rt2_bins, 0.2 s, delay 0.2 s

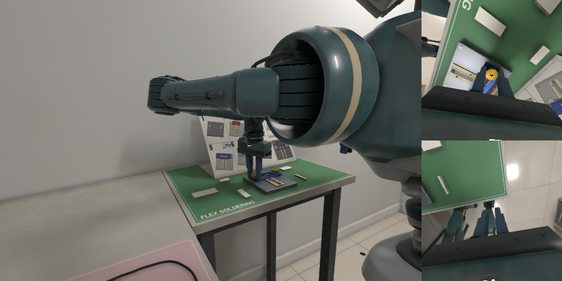R 307 -172 956, -1 0 -100, 17 -98 0, 15. L 374 148 890, 0 0 -100, 88 47 0, 25. Base. Camera -231 440 1161, 95 -22 -21, -24 -97 -6

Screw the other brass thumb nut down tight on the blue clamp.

0 128 128 128 128 128 128 219 128 128 128 128 128 170 163 128 128 128
